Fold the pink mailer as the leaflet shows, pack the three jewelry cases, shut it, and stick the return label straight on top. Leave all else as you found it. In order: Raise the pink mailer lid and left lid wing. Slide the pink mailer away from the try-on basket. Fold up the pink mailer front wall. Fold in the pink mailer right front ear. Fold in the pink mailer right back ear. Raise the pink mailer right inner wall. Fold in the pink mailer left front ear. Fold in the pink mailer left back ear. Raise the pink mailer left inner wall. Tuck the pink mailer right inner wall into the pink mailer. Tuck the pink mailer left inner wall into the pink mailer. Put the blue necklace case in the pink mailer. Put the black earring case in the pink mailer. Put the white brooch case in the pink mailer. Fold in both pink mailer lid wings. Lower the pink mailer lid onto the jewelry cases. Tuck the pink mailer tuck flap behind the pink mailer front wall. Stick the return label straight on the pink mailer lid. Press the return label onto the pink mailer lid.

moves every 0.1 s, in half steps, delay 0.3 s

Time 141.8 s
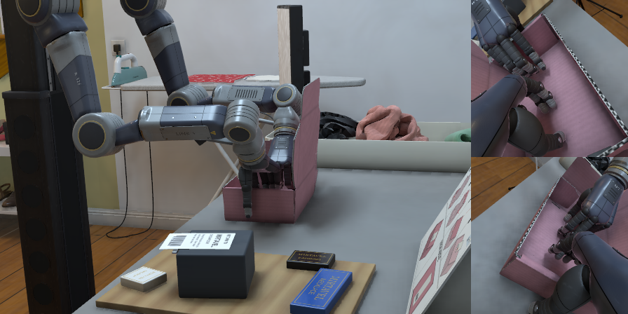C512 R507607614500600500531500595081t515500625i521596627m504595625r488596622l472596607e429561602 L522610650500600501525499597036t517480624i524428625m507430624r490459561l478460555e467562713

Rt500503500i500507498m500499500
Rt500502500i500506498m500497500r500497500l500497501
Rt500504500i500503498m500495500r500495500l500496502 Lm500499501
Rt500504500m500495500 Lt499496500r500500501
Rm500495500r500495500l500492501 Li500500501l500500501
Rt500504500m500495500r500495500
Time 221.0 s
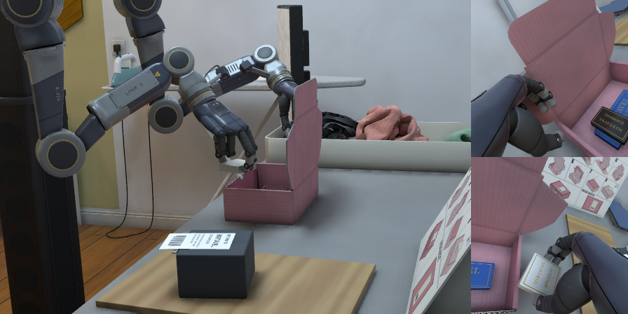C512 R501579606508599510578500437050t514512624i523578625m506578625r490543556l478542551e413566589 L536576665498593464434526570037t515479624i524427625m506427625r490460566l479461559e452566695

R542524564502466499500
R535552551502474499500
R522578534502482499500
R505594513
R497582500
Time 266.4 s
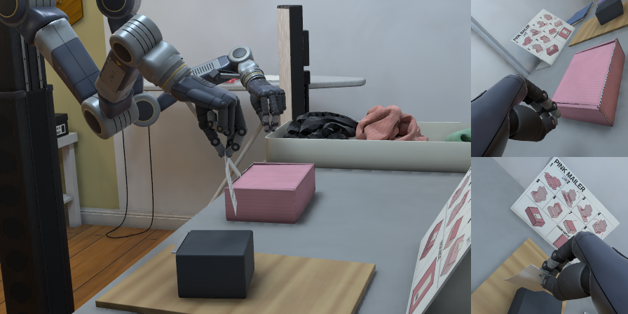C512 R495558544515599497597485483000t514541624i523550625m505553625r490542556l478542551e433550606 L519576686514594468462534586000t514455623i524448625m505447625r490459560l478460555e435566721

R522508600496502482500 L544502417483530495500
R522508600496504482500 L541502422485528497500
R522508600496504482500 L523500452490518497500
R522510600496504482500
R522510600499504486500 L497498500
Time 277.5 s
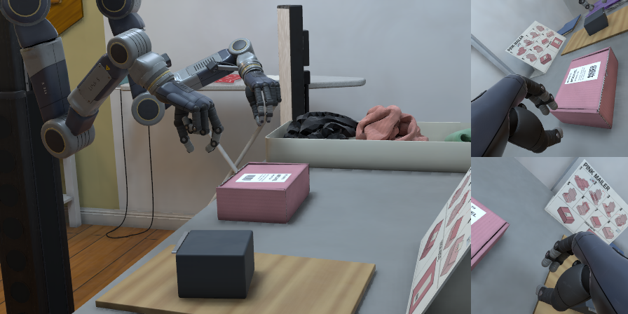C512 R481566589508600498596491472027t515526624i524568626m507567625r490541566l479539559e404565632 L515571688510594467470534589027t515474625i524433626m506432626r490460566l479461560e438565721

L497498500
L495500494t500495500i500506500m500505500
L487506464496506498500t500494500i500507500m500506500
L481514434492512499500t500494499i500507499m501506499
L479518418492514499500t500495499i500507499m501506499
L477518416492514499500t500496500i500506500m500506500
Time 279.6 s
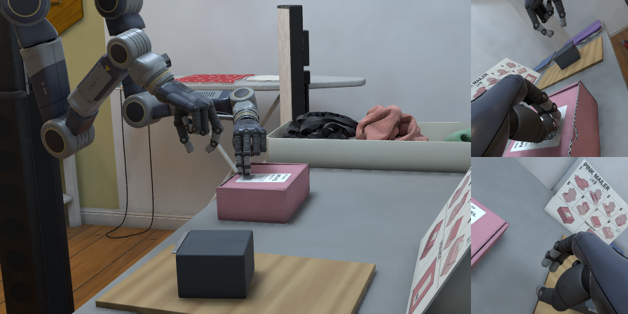C512 R481566588508600498596491472027t515526624i524568626m507567625r490541566l479539559e404565632 L502592638502587450497550587000t515458624i524450625m507450625r490460563l479461556e435566718

Lt502482492i497511495m499510494r500499498l500499498
L497500500i497509496
L499464506t501494497i499502499m498502498r499500500l501500500
L501428517503498500500t499512500i501489501m498488501r500501504l501502503
L508430549504492499500t499521501i501480501m499481502r500501504l500501503
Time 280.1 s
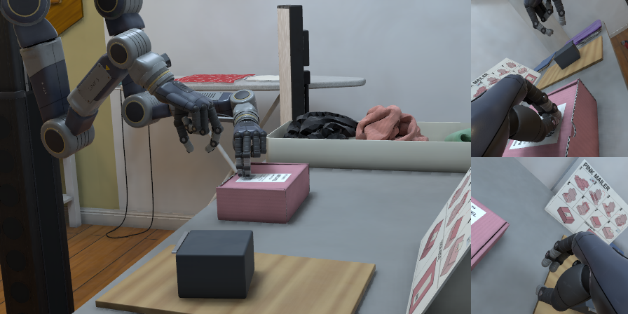C512 R481566589508600498596491472027t515526624i524568626m507567625r490541566l479539559e404565632 L503593638502586450497550586000t516455623i525450625m508450625r490459560l479459554e435566718

L513454579506488501500t499524502i500481501m500480502l501502503
L516468592507488502500i499487499m499487500r500500502l500501503
L517474596510488503500t500507500m499494499r500500502l500500502
L518476595510488503500t500502500r500500502l500500501
L518478595510486503500r500500502l500500501
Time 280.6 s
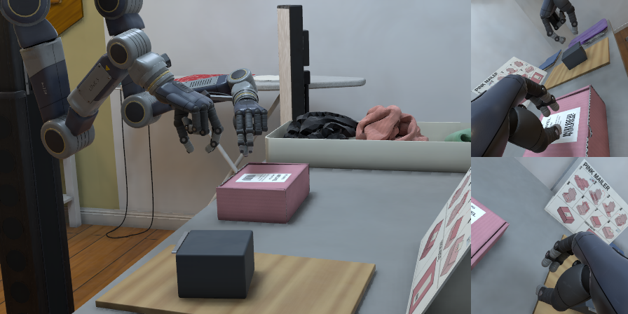C512 R481566588508600498596491472027t515526624i524568626m507567625r490541566l479539559e404565632 L504580648504588453492548588026t515473624i525432627m507433626r490460563l479461556e433566719

L517478596510486503500t500499500i499500500m501501500l500500501
L517476596510488503500
L518476595510488503500
L518478588508488501500
L509486554506492501500
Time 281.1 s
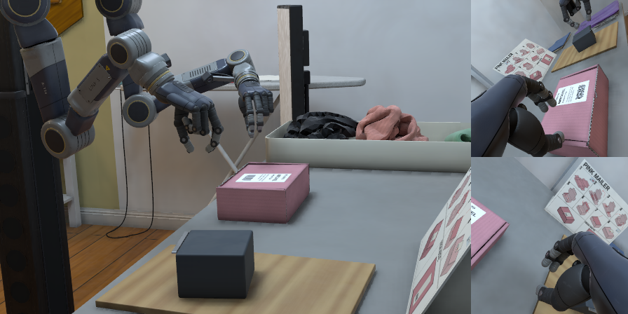C512 R481566588508600498596491472027t515526624i524568626m507567625r490541566l479539559e404565632 L510573676508592462479539590037t515480624i524427625m506427625r490460566l479461559e434566721

L501494517
L498498501
hold
hold
hold
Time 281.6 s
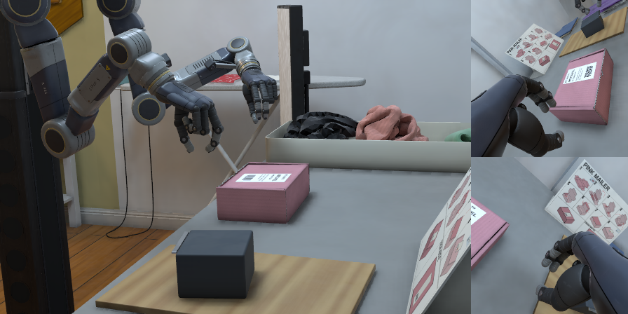C512 R481566589508600498596491472027t515526624i524568626m507567625r490541566l479539559e404565632 L513569691510594467472535590037t515479624i523427625m507428625r490460566l479461559e438565721

hold
hold
hold
hold
hold
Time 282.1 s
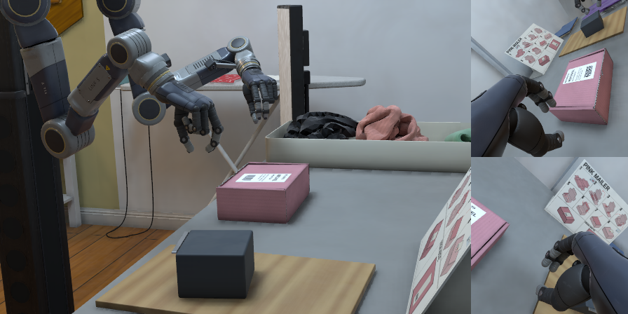C512 R481566588508600498596491472027t515526624i524568626m507567625r490541566l479539559e404565632 L513570691510594467472535590037t515479624i523427625m507428625r490460566l479461559e438565721

hold
hold
hold
hold
hold
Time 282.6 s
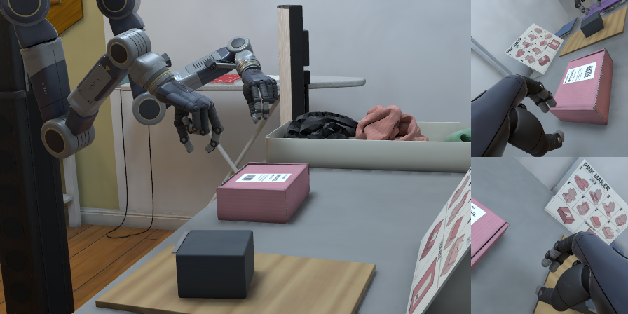C512 R481566588508600498596491472027t515526624i524568626m507567625r490541566l479539559e404565632 L513570691510594467472535590037t515479624i523427625m507428625r490460566l479461559e438565721

done
